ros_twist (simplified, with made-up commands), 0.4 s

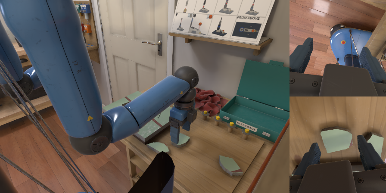R 407 -296 860, 0 1 -100, -100 1 0, 75. L 400 260 911, 0 0 -100, 0 -100 0, 94. Base. Camera -60 -523 1318, 66 56 -50, 63 -78 -4

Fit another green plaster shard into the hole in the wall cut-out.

right_twist: {linear: {x: 0.001, y: 0.004, z: -0.049}, angular: {x: 0.00, y: 0.00, z: 0.04}}
right_gripper: {position: 0.075}
left_twist: {linear: {x: 0.000, y: 0.000, z: 0.000}, angular: {x: 0.00, y: 0.00, z: 0.00}}
left_gripper: {position: 0.094}
cmd_vel: {linear: {x: 0.000, y: 0.000}, angular: {z: 0.000}}
